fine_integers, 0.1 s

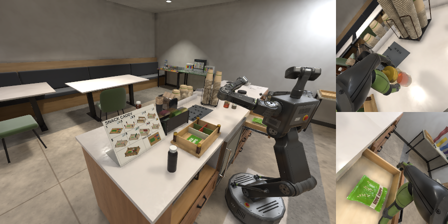R 536 -505 234, 0 0 -100, 46 -89 0, 96, tips 15 -37 106, 21 130 107, 4 130 108, -12 131 104, -31 125 84. L 464 192 440, 1 0 -100, -96 -29 -1, 45, tips 15 -15 125, 24 -76 126, 5 -75 125, -10 -41 58, -21 -40 54. Base. Camera -606 1212 888, 85 -30 -43, -32 -95 4
53645,-50515,23355,-30485,-7428,9,9600,1514,-3659,10637,2103,12995,10708,395,12986,10848,-1231,13105,10419,-3061,12482,8365,46354,19187,44041,-25171,18674,-33,4533,1525,-1500,12453,2362,-7575,12564,549,-7491,12518,-965,-4064,5838,-2125,-3985,5353,0,0,0

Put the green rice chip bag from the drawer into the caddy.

53715,-50569,23361,-30480,-7430,-1,9600,1471,-3610,10668,2070,12956,10711,365,12972,10818,-1225,13120,10409,-3020,12458,8387,44830,20090,49062,-24162,19968,-20,3050,1726,-4407,11721,2193,-5981,12258,542,-6104,12120,-970,-4130,5712,-2124,-4082,5194,0,-5,-3
